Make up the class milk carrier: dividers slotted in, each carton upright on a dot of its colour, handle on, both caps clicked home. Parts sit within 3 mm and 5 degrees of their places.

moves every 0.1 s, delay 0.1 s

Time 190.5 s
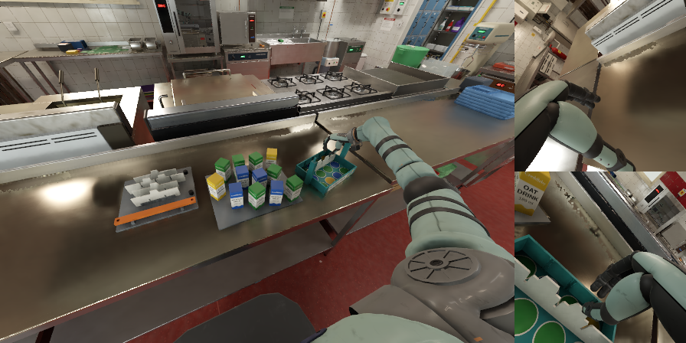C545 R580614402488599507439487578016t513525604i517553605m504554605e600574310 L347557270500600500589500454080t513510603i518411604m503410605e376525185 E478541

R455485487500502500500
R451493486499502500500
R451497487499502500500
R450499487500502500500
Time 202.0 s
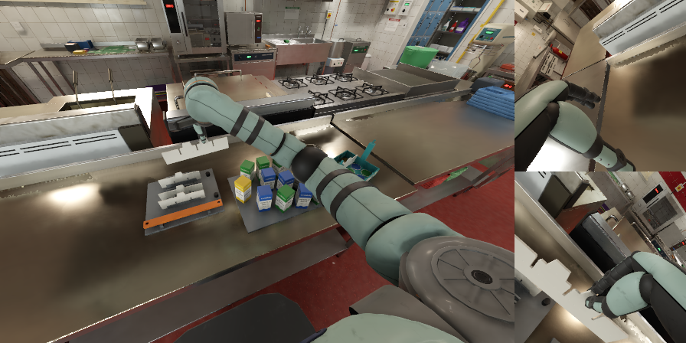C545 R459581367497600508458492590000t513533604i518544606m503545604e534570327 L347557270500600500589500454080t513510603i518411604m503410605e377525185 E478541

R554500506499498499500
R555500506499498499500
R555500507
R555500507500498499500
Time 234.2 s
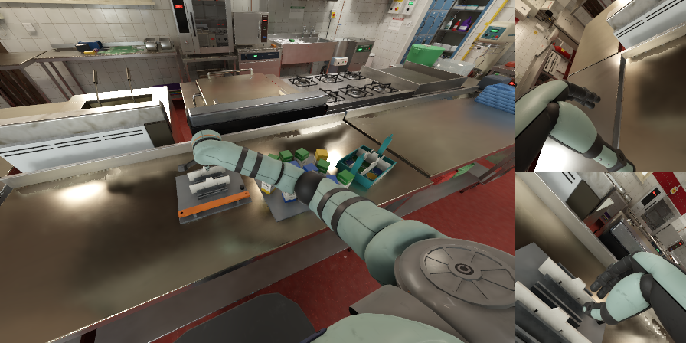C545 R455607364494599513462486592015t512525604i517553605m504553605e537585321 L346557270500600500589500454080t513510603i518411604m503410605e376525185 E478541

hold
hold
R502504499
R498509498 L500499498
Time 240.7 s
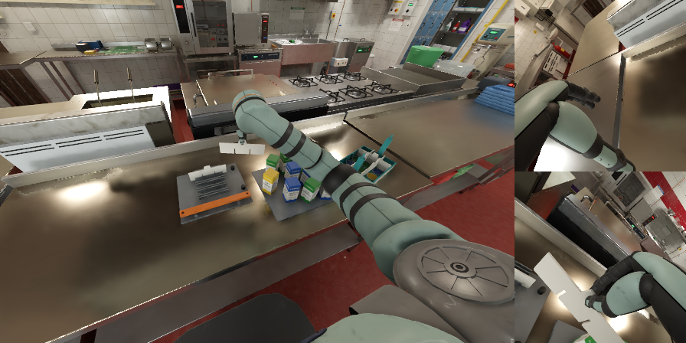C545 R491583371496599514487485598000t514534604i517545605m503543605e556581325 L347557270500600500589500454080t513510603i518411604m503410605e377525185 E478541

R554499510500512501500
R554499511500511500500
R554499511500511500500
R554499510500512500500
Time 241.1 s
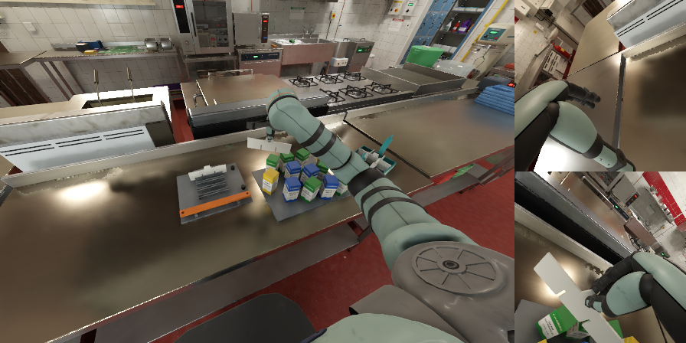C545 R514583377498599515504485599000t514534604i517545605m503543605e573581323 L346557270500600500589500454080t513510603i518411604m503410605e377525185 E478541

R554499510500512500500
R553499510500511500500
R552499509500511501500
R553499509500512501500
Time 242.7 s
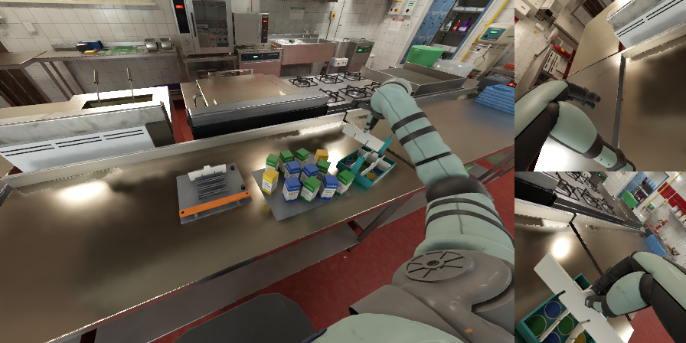C545 R608583397503599514567488573000t514534604i517545605m503543605e607570305 L346557270500600500589500454080t513510603i518411604m503410605e376525186 E478541

R550503509500511500500
R543514508500509500500
R533527506501507500500
R519536504501505499500
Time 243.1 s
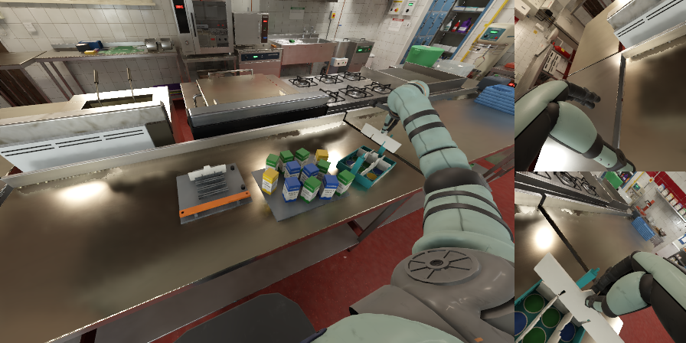C545 R629588401504599513578489562000t514534604i517545605m503543605e605566308 L346557270500600500589500454080t513510603i518411604m503410605e376525186 E478541

R508540501
R501534500
R499523499
R499511498
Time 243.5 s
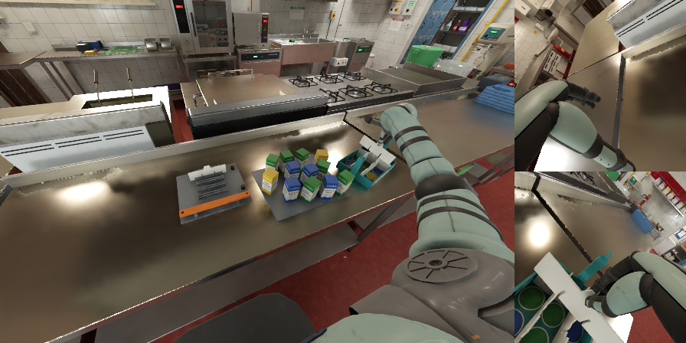C545 R632604402505599513580488559000t514534604i517545605m503543605e603571308 L346557270500600500589500454080t513510603i518411604m503410605e376525186 E478541

R499502498
hold
hold
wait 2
R499498499
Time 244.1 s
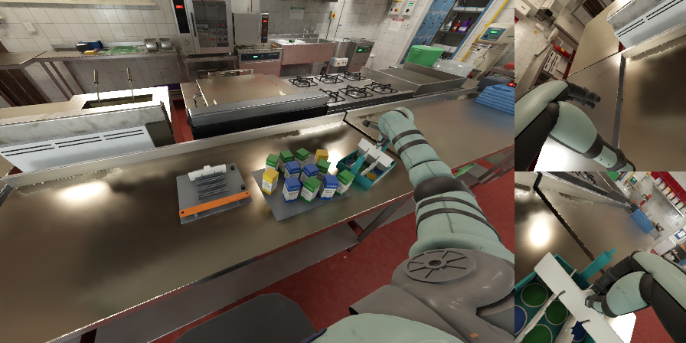C545 R632607402505599513580488559000t514534604i517545605m503543605e603573308 L346557270500600500589500454080t513510603i518411604m503410605e376525186 E478541

R498498499
hold
hold
R500499498500497500500
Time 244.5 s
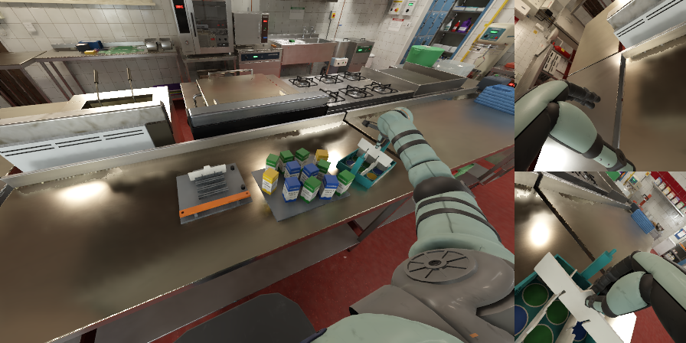C545 R632607402505599513580488559000t514534604i517545605m503543605e603573308 L346557270500600500589500454080t513510603i518411604m503410605e376525186 E478541

R501500498499494501500
R501501499498493501500
R501502499499493500500
R501505498499494500500
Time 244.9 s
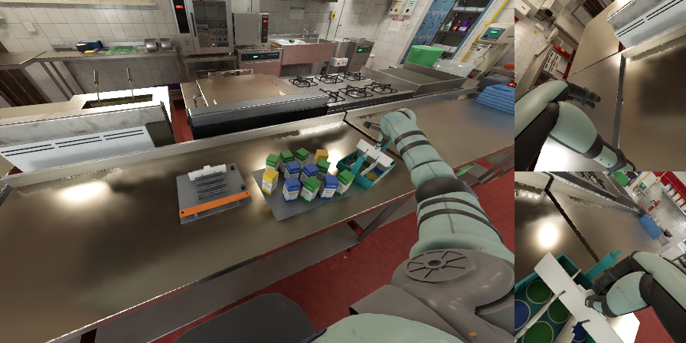C545 R632608402503599512574490566000t514534604i517545605m503543605e604573308 L346557270500600500589500454080t513510603i518411604m503410605e376525186 E478541

R501508498499496501500
R500505499
hold
hold
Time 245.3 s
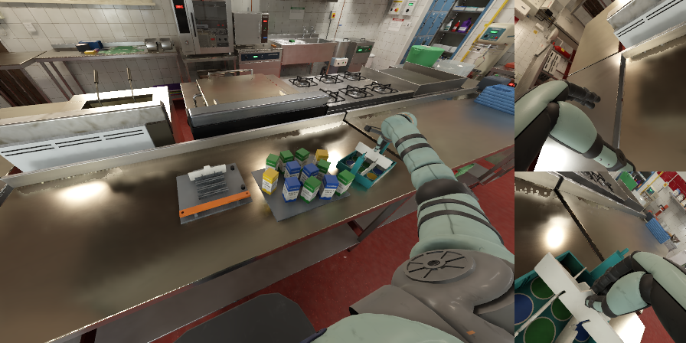C545 R632611402502599511571491570000t514534604i517545605m503543605e604574307 L346557270500600500589500454080t513510603i518411604m503410605e376525186 E478541

hold
R499503499
R499508499
R500508499
R500505499
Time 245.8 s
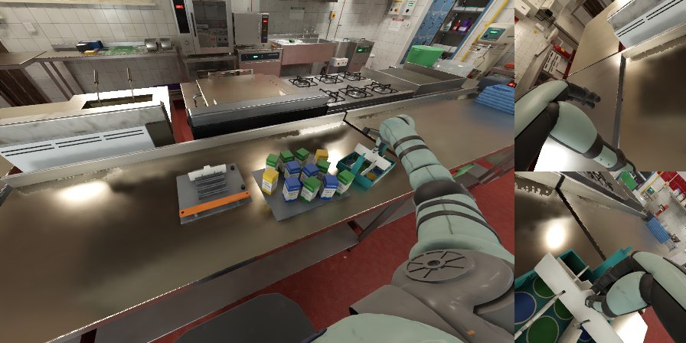C545 R632613402502599511571491570000t514534604i517545605m503543605e604574307 L346557270500600500589500454080t513510603i518411604m503410605e376525186 E478541

R500503499
R500502499
R501502498
R501501497
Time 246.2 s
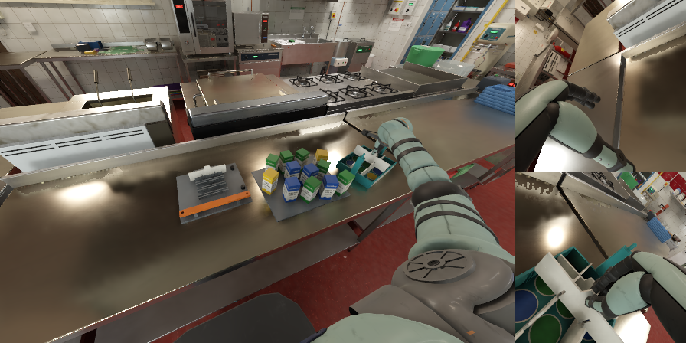C545 R632615402502599511571491570000t514534604i517545605m503543605e603575307 L346557270500600500589500454080t513510603i518411604m503410605e376525186 E478541

R501502497
R501503498
R500505499500500499500
R499507500499500499500
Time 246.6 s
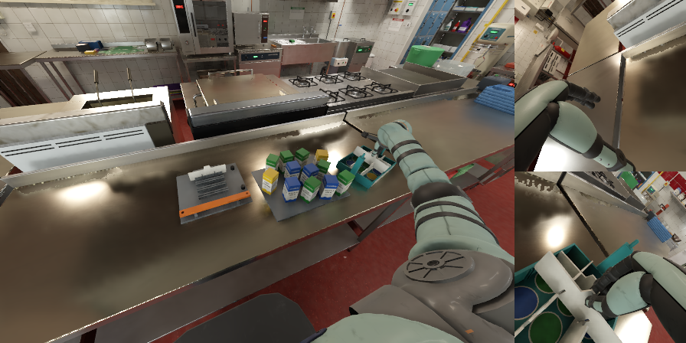C545 R632617402502599511571491570000t514534604i517545605m503543605e603576307 L346557270500600500589500454080t513510603i518411604m503410605e376525186 E478541

R499509501497500498500
R498509501497500497500
R498509501497500497500
R499508500497500498500
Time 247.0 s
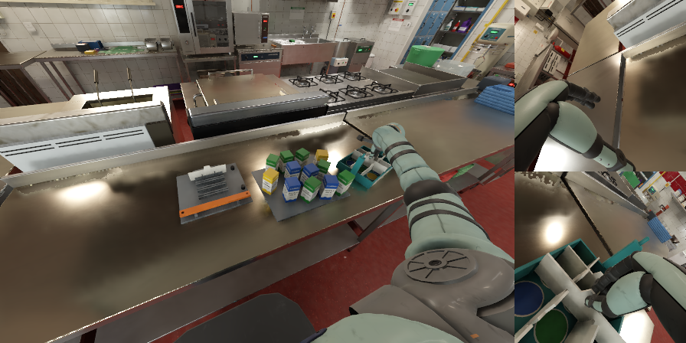C545 R632622402506600507571491570000t514534604i517545605m503543605e600577309 L346557270500600500589500454080t513510603i518411604m503410605e377525186 E478541

R499504500
R500501499
hold
hold
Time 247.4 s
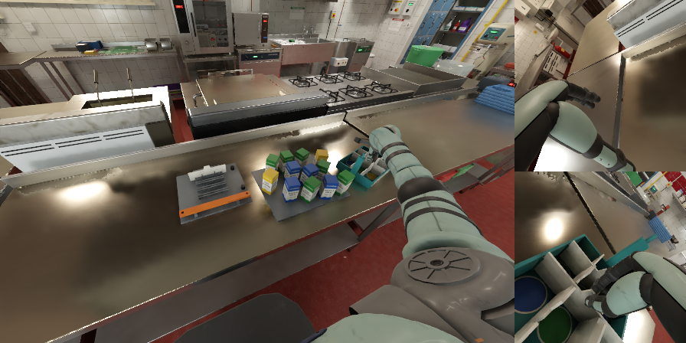C545 R632625403507600505570492570000t514534604i517545605m503543605e598577311 L346557270500600500589500454080t513510603i518411604m503410605e376525186 E478541

R499498499
hold
Rt501510496i500494497m500496498
Rt500503499i500498499m500499499
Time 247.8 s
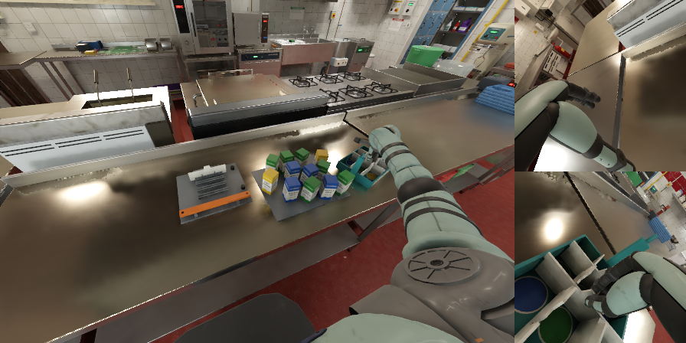C545 R631625403507600505570492570000t514534604i517545605m503543605e598577311 L346557270500600500589500454080t513510603i518411604m503410605e376525186 E478541

Rt500499500i500501500m500501500
Rt500499500i500501500m500501500
Rt500498500i500502500m500502500
Rt500498500i500502500m500503500
Rt500494500i500506500m500507500
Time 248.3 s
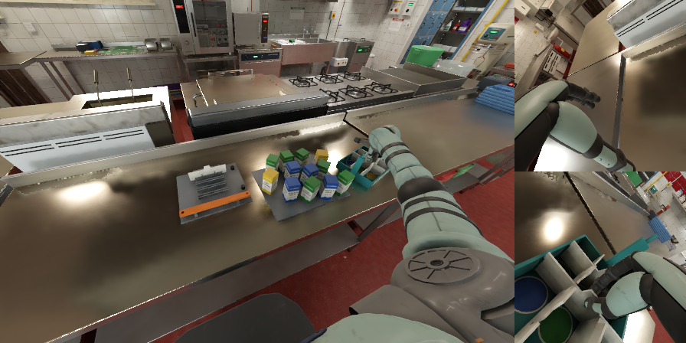C545 R631624403507600505570492570002t514531604i518547605m503545605e598577311 L346557270500600500589500454080t513510603i518411604m503410605e376525186 E478541

Rm500508500
Rt499496500
Rm501503500
Ri500501500
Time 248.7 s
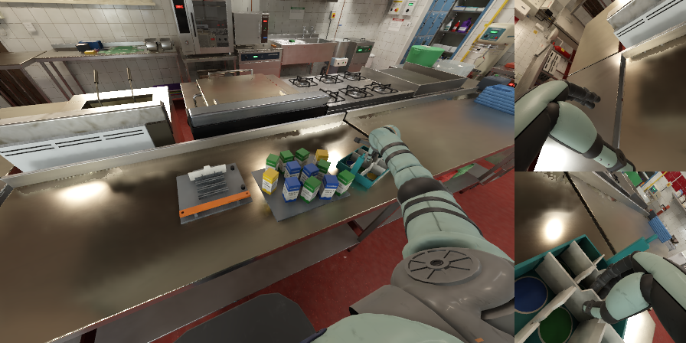C545 R631624403507600505570492570014t513526604i518552605m503553605e598577311 L346557270500600500589500454080t513510603i518411604m503410605e376525186 E478541

Rt500499500
R500497499t500499500
R500489499
R499479498
R493468497500498500500
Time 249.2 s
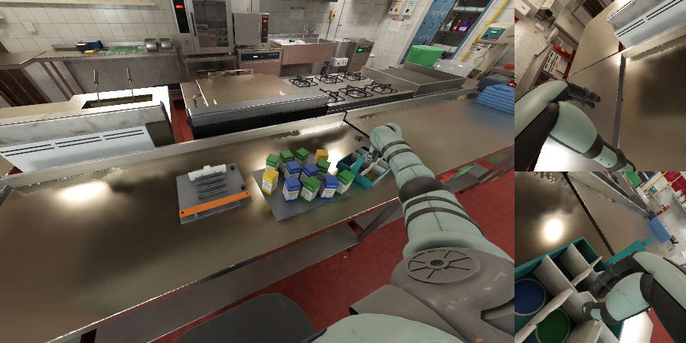C545 R631621403507600505571492570016t513525604i518553605m504554605e598576311 L346557270500600500589500454080t513510603i518411604m503410605e376525186 E478541

R484461497500496500500
R470467495500494500500
R457480494500492500500e508504491
R451490494501491500500e505507492
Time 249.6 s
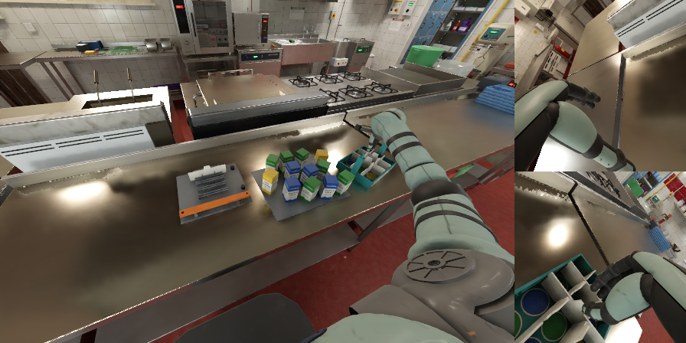C545 R621608402507600506565491575016t513525604i518553605m504554605e603575308 L346557270500600500589500454080t513510603i518411604m503410605e376525186 E478541

R449497494501491501500
R448499493500490501500
R448500493500490500500
R448499493500490501500
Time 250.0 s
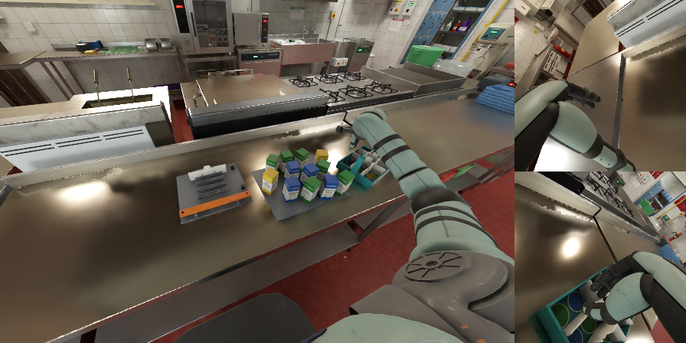C545 R599607399506599508554490584016t513525604i518553605m504554605e604579305 L346557270500600500589500454080t513510603i518411604m503410605e376525186 E478541

R447499493500490501500
R447499494500490501500
R448499494500490501500
R449499493500490501500
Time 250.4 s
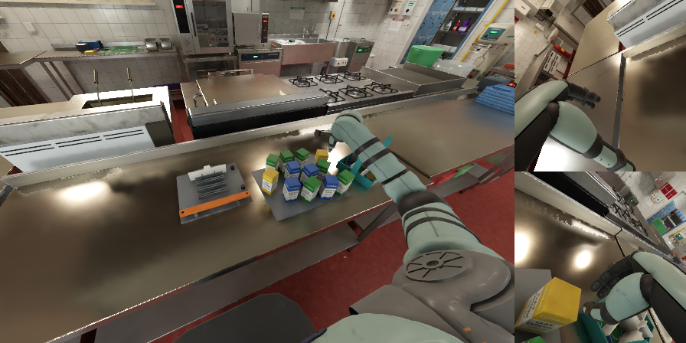C545 R576607396505599509541490591016t513525604i518553605m504554605e599584306 L346557270500600500589500454080t513510603i518411604m503410605e376525186 E478541

R450499493500491500500
R449499494501491500500
R449499494501490501500e480504511
R450498493500490501500
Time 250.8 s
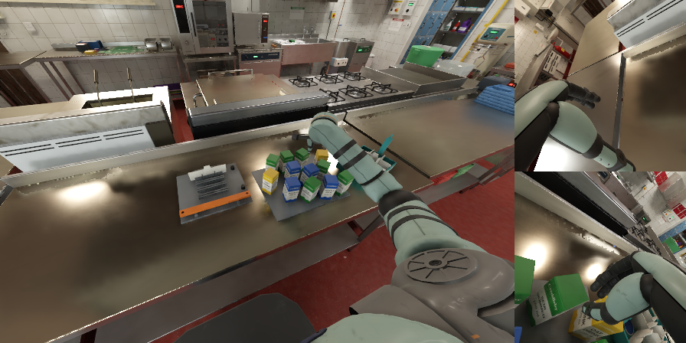C545 R552607393503599511527489596016t513525604i518553605m504554605e591588310 L346557270500600500589500454080t513510603i518411604m503410605e377525186 E478541

R450498493500490501500
R449499494501490500500
R449499494501490500500
R450498493500490501500
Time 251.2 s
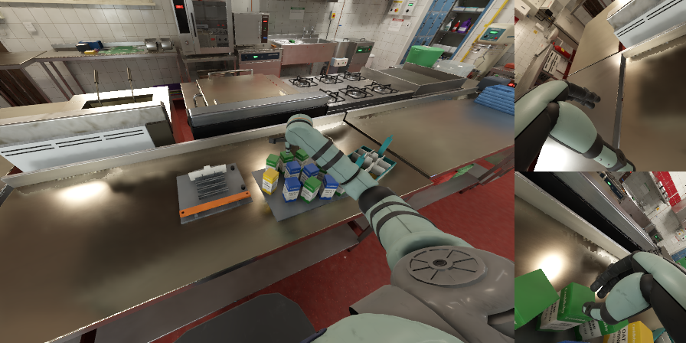C545 R529607391502599512512488599016t513525604i518553605m504554605e581590315 L346557270500600500589500454080t513510603i518411604m503410605e377525186 E478541

R450498493500491501500
R450499494500491501500
R450499494501490500500
R451498493501490500500e471495508
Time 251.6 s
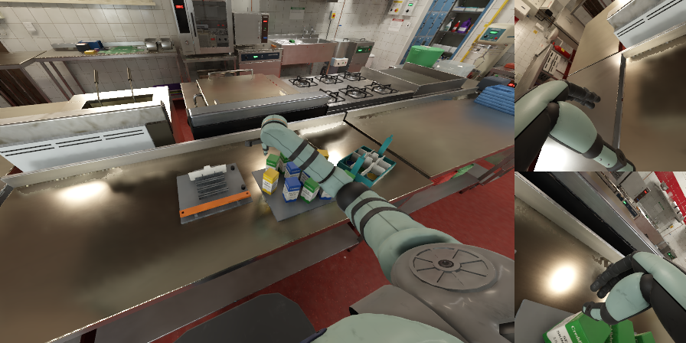C545 R506607388500599512498488599016t513525604i518553605m504554605e567591319 L346557270500600500589500454080t513510603i518411604m503410605e377525186 E478541

R451498493500490501500e471493508
R450499494501490501500
R450499494501490501500
R451498493500490501500
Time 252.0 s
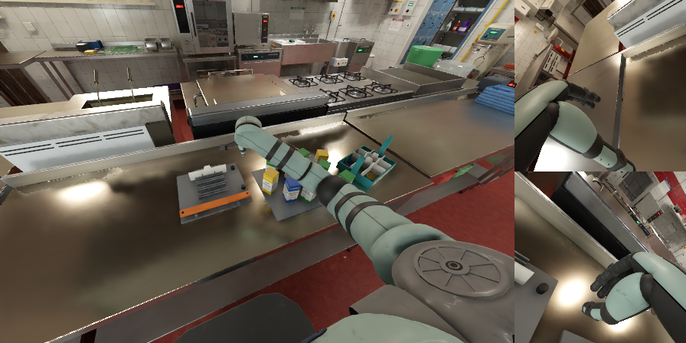C545 R483607385498599513482487598016t513525604i518553605m504554605e553588321 L347557270500600500589500454080t513510603i518411604m503410605e377525185 E478541

R451498493501491500500
R451499494501491501500
R453502494501491501500
R459511495501492501500
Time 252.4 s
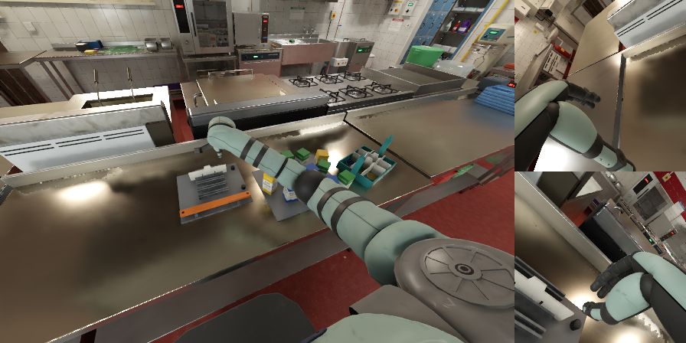C545 R461607382496599513469487594016t513525604i518553605m504554605e538584322 L347557270500600500589500454080t513510603i518411604m503410605e377525185 E478541

R467520496500493501500
R481522497500495501500
R495519498
R501510499
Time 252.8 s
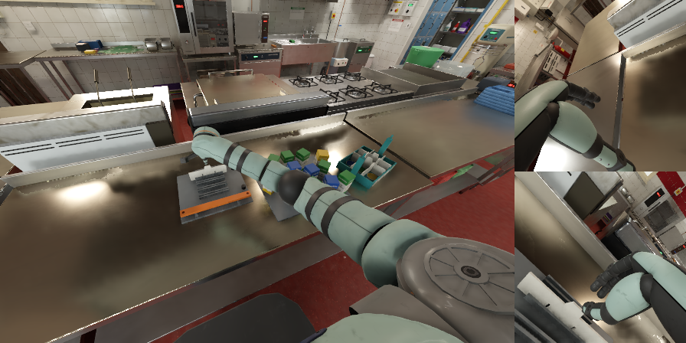C545 R448616381495599513460486591016t513525604i518553605m504554605e527582319 L347557270500600500589500454080t513510603i518411604m503410605e377525186 E478541

hold
hold
R502499500
hold
R502500499
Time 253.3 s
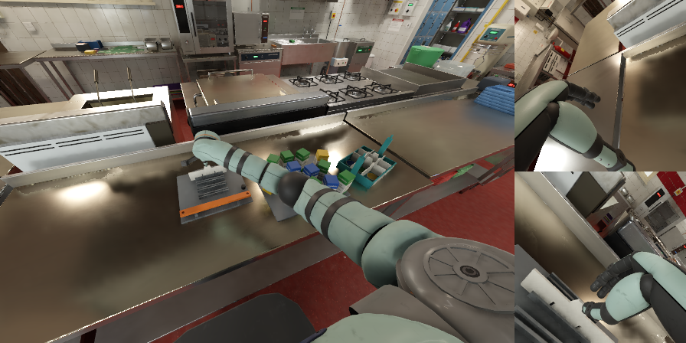C545 R448618381494599513460486591016t513525604i518553605m504554605e526583319 L347557270500600500589500454080t513510603i518411604m503410605e377525186 E478541

R503504499500501500500
R504509500500502500500
R503512500
R502511499
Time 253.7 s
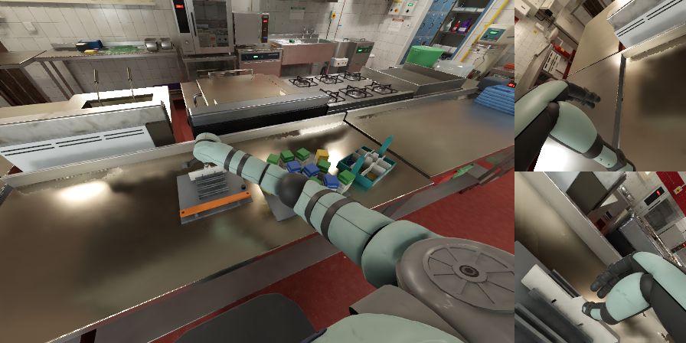C545 R449620381495599513462486591016t513525604i518553605m504554605e526584318 L347557270500600500589500454080t513510603i518411604m503410605e377525185 E478541

R501506499
Re499496501
hold
hold
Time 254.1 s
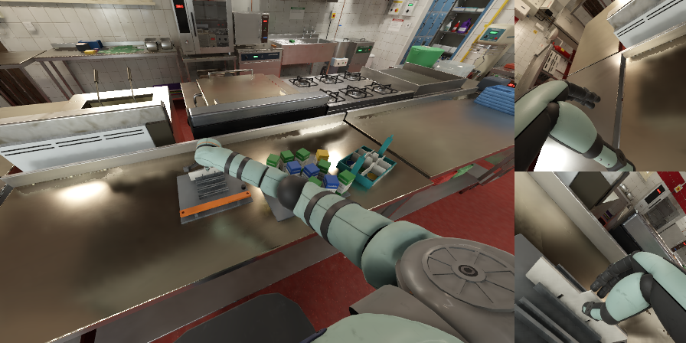C545 R449624381495599513462486591016t513525604i518553605m504554605e526584318 L347557270500600500589500454080t513510603i518411604m503410605e377525185 E478541

hold
hold
R503498500
hold
hold
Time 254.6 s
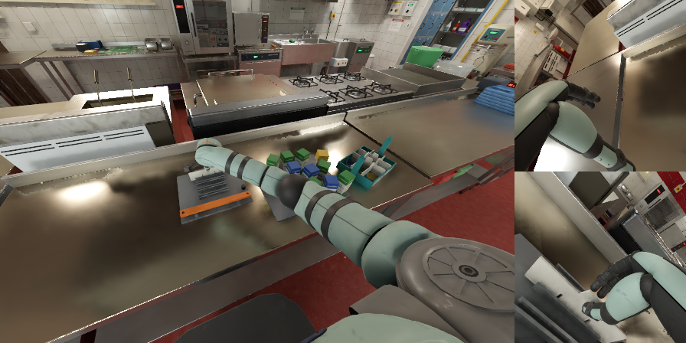C545 R449624381495599513462486591016t513525604i518553605m504554605e527584318 L347557270500600500589500454080t513510603i518411604m503410605e377525186 E478541

R502498499
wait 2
Rt500505500i500497500m500495500
hold
Rt500505500i500497500m500495500
Rt500504500i500497500m500495500
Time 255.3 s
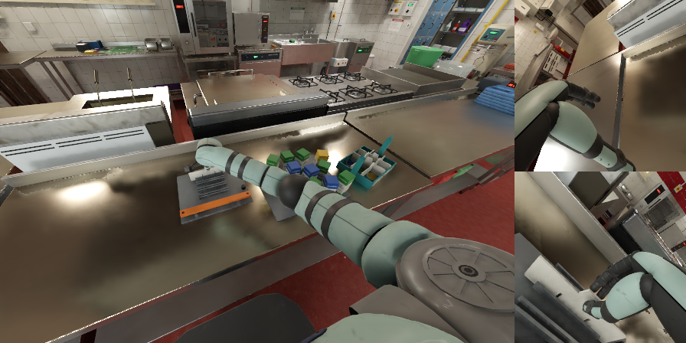C545 R449624381495599513462486591010t513528604i518551605m504550605e527584318 L347557270500600500589500454080t513510603i518411604m503410605e377525186 E478541

Rt500504500i500497500m500495500
Rt500504500i500496500m500495500
Rt500505500m500495500
Rt500499500i500496501m500500499
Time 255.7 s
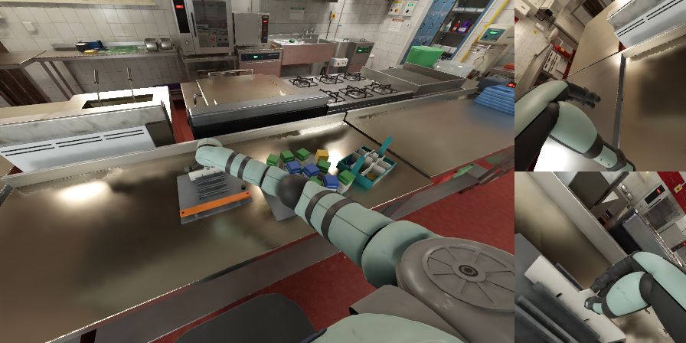C545 R449624381495599513462486591002t513532605i518548605m504545606e527584318 L347557270500600500589500454080t513510603i518411604m503410605e377525186 E478541

Ri500496500m500500499
Rt500504499i500497500m500497499
Rt500510497i500497498m500495499
Rt501515495i500495497m500494498
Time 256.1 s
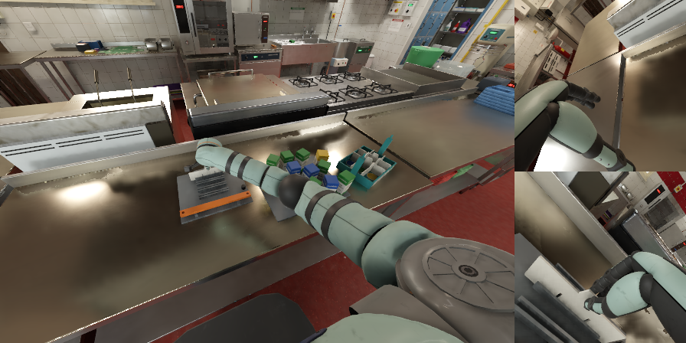C545 R449624381495599513462486591001t513531605i518544606m504545606e527584318 L347557270500600500589500454080t513510603i518411604m503410605e377525186 E478541

Rt501516494i499493496m500493497
hold
hold
Rm501493496
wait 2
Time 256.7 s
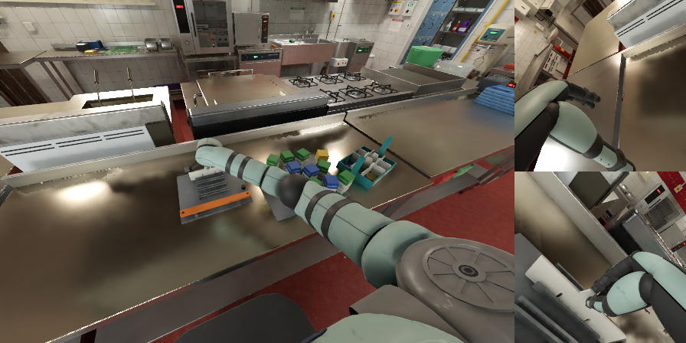C545 R449624381495599513462486591000t513534605i517544605m503544606e527584318 L347557270500600500589500454080t513510603i518411604m503410605e377525186 E478541

Rt503514495
hold
Rt504514495
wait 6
R501489499
R501478499
R502466499
R502455499
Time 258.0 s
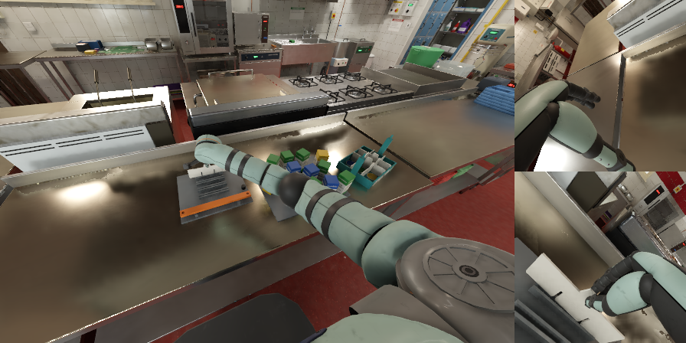C545 R449620381495599513462486591000t514534605i517545605m503543605e527583319 L347557270500600500589500454080t513510603i518411604m503410605e377525185 E478541

R501449499t501514495
R503447499500501500500t500514494i500493497
R509449499500503500500t499514494e500480509
R518454500500505500500
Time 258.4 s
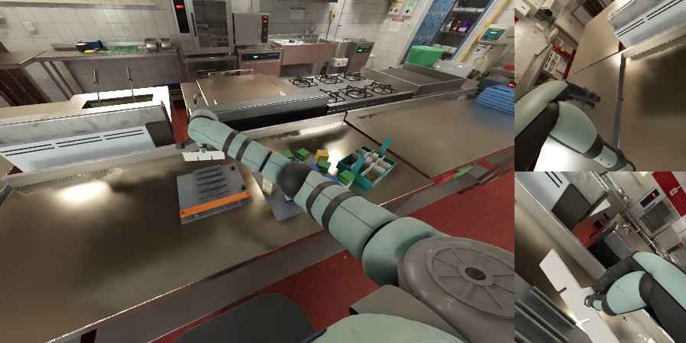C545 R449599381494599513463486592000t514534605i517546605m503543605e526577322 L347557270500600500589500454080t513510603i518411604m503410605e377525185 E478541

R533467500500509500500t498514495
R545480500500513501500
R552491501501516501500
R554497501501517500500
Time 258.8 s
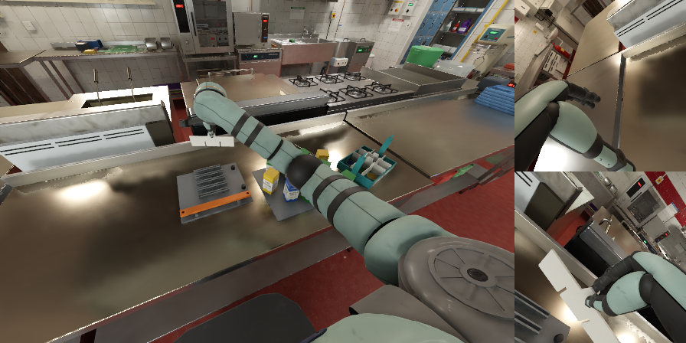C545 R463584381495599514475485596000t513534605i517546605m503543605e533575325 L347557270500600500589500454080t513510603i518411604m503410605e377525185 E478541

R553499501500516500500
R552500500500516500500e524514497
R553501500500517500500
R554500501500517500500
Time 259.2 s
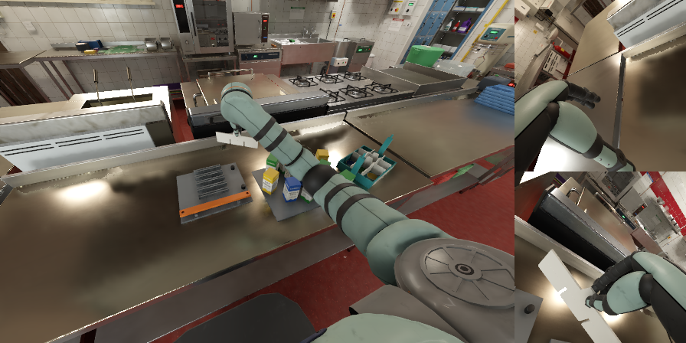C545 R485583382498599516499484599000t513534605i517546605m503543605e545582324 L347557270500600500589500454080t513510603i518411604m503410605e377525185 E478541

R553500501500516500500
R553500501500516500500
R554501500500517501500e518511493
R553501500500517501500e518510493
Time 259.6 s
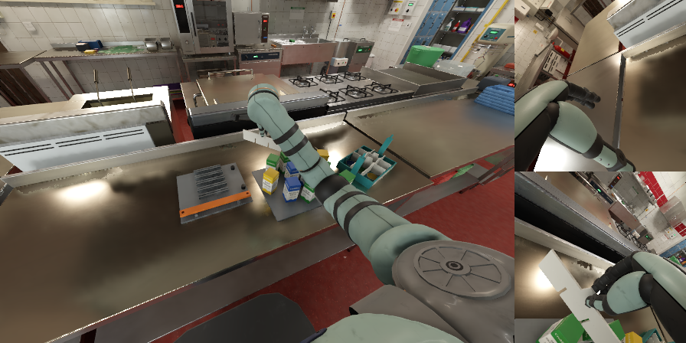C545 R508583383501599517523484596000t513534605i517546605m503543605e553589321 L347557270500600500589500454080t513510603i518411604m503410605e377525185 E478541

R553500501500517500500e515509493
R553500501500517500500e514509493
R553500500500516500500e514507493
R553500500500516500500e515506494
